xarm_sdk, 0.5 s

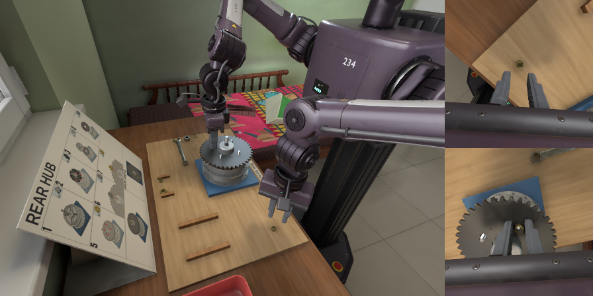R 456 -82 130, 0 -1 -100, -19 -98 1, 18. L 371 187 73, 0 0 -100, 69 -72 0, 24. Base. Camera 633 459 552, -28 -74 -61, -94 34 2
right.set_servo_cartesian([456.3, -82.2, 129.7, 179.6, -0.3, -10.8])
right.set_gripper_position(136)
left.set_servo_cartesian([370.9, 186.6, 72.6, 179.9, 0.2, 43.9])
left.set_gripper_position(187)
base.move(0.0, 0.0, 0.0)

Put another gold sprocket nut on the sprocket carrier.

right.set_servo_cartesian([456.3, -84.4, 129.3, 179.9, 0.2, -31.4])
right.set_gripper_position(51)
left.set_servo_cartesian([371.0, 186.6, 72.5, 179.9, 0.2, 43.9])
base.move(0.1, 0.0, 0.0)
